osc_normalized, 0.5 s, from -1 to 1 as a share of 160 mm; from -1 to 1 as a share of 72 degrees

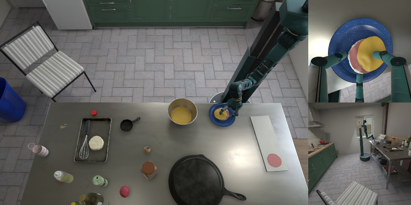R 398 -229 929, 15 -24 -96, -47 -87 14, 76, tips 0 -46 153, 40 23 153, -40 23 153. Base. Camera 1149 -581 2306, -46 -12 -88, -22 98 -2

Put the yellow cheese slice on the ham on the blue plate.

[0.010, -0.012, -0.008, 0.000, 0.000, 0.000, -0.04, 0.000, 0.000, 0.000, 0.000, 0.000, 0.000, 0.000, 0.000, 0.000, 0.000, 0.000, 0.000]
